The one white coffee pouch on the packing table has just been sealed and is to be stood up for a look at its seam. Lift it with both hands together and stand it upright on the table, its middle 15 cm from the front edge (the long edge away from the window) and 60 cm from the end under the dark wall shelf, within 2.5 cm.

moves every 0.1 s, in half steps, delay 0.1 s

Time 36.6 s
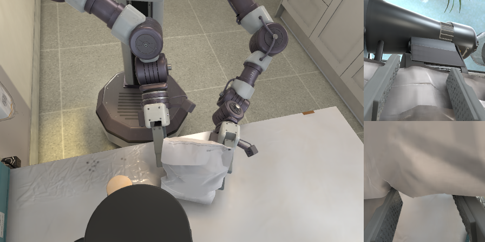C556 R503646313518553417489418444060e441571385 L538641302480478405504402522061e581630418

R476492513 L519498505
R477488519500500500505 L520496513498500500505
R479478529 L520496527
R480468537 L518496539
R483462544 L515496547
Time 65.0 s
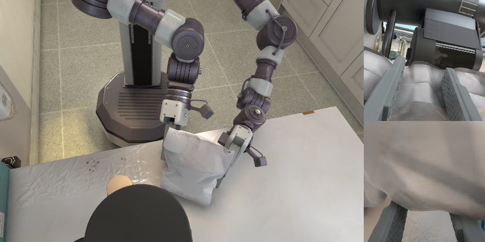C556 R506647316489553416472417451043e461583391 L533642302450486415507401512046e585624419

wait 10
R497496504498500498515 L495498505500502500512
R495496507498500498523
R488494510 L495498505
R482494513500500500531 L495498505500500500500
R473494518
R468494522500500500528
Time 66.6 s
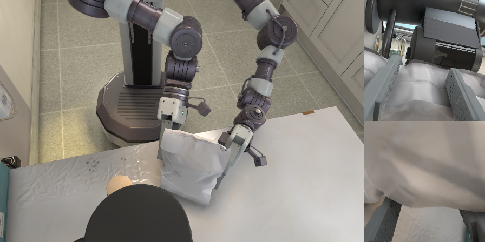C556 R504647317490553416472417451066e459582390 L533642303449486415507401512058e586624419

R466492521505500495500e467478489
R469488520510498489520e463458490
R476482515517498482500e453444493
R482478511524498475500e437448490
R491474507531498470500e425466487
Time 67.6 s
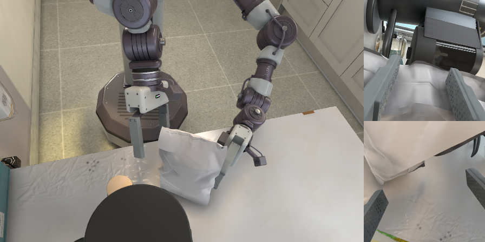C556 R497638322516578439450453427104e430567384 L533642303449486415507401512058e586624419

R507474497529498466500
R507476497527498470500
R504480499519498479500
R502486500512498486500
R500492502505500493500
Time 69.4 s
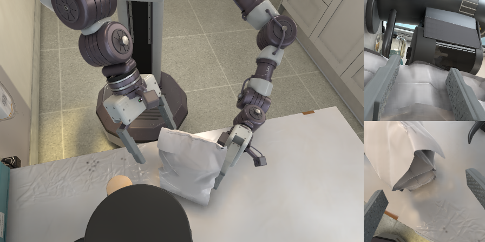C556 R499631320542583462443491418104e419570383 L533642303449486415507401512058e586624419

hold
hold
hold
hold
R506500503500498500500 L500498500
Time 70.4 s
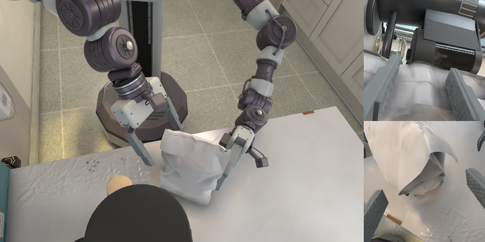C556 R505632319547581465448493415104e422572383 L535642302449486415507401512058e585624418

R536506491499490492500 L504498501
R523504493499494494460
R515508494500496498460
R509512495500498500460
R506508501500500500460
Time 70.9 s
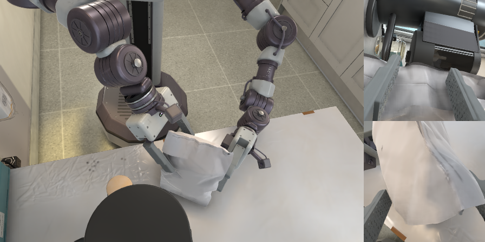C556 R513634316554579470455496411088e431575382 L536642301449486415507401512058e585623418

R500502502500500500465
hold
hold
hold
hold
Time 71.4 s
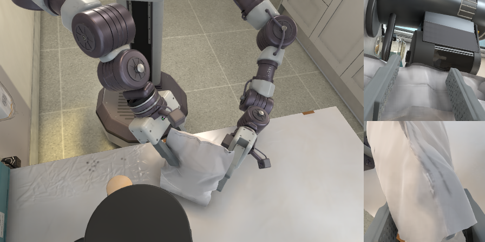C556 R514635316554579470456496410051e432576383 L536642301449486415507401512058e585623418

R497496504
hold
hold
hold
hold
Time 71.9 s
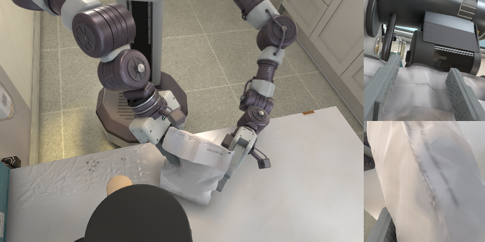C556 R514635316554579470456496410046e433576383 L536642301449486415507401512058e585623418

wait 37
R497496504500500498510 L502496500500500500506
L506498499
L510498498
R497498504 L515498496
L521496493
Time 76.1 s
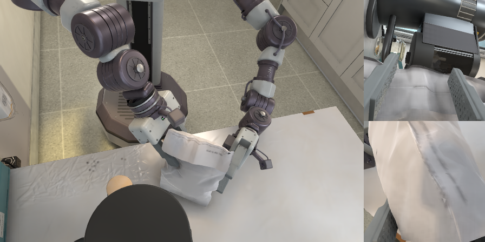C556 R514635316554579471456497410056e432576383 L537642301449486415507401512064e585623418

L524498491
L524498491
L520496491
L513496494
L509496497
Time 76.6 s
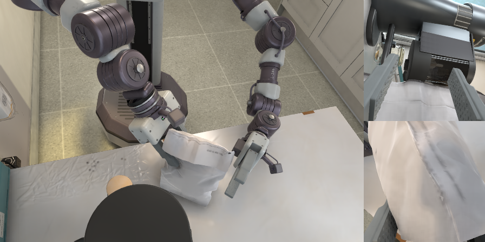C556 R514635316554579470456497410056e432576382 L544642298449486415507401512064e584624417

hold
hold
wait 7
R497498504498500500540 L499498504500500500511
R497498504498500500540
R495498503500502500540
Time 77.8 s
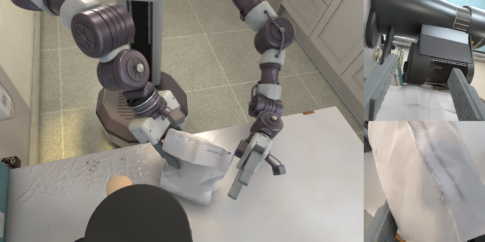C556 R514635316554579470456497410056e432576382 L545642297449486415507401512065e583624417

R495498503500502500540 L497496504
R495498503500500500535 L499496506
R493498505 L501496508
R482494509 L504494515
R470486514 L509492524
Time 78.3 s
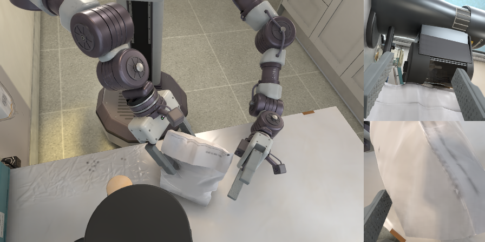C556 R514635316554579470455496411096e431576382 L546642298450486415507401512075e584624418

R459472520499502504500 L515488533
R453460527501506508500 L520488539
R454448536501512518500 L522486542
R456444538502516529500 L522488542
R464450539503520533500 L519490537
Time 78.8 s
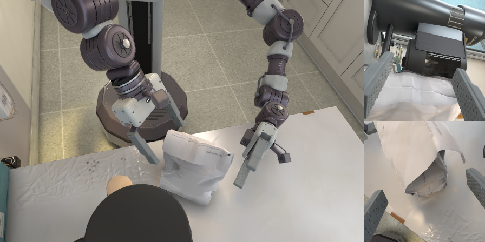C556 R504627321547582468451494413104e422569383 L550640306450486415507401512075e592621425

R471462534503520531500e565436528 L516492529
R480474525504516525500e556452529 L507492519
R483484516504512517500e545468521 L502494512
R491492509
hold
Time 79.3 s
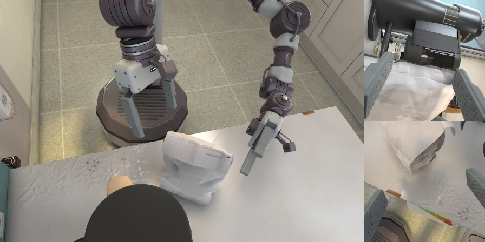C556 R498618328522591465442483421104e433554390 L554638313449486415507401512075e597619430

hold
hold
R497498504
hold
hold
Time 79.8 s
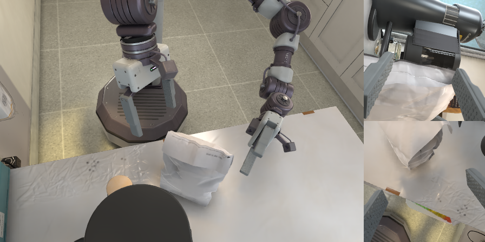C556 R497618329521591465441483421104e434553390 L554638313449486415507401512075e597619430

hold
hold
hold
hold
hold
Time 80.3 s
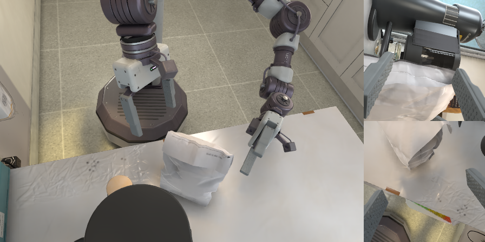C556 R497618329521591465441483421104e434553390 L554638313449486415507401512075e597619430

done
